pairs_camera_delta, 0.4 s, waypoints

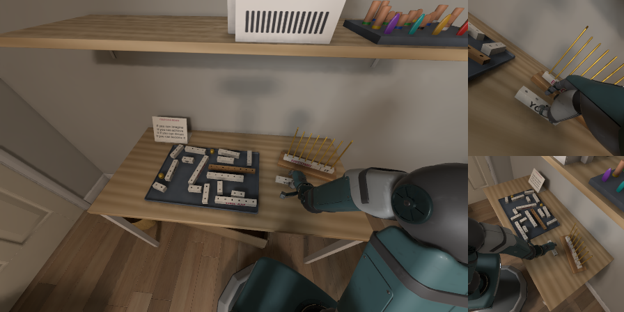R 268 132 743, -4 43 90, 27 -87 42, 0, tips 18 48 121, 21 98 125, 5 28 92. Base. Head 35 49. Camera 1437, 0 -66 -75

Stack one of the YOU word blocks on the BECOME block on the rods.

position x=+1 y=+14 z=+17 rotation rx=+0.0 ry=+0.0 rz=-0.3 grip=-1 thumb thumb_x=-1 thumb_y=+1 thumb_z=+0 index index_x=+0 index_y=+0 index_z=+0 middle middle_x=+0 middle_y=-2 middle_z=-5 | base forward=+0 left=+0 turn_left=+0.0
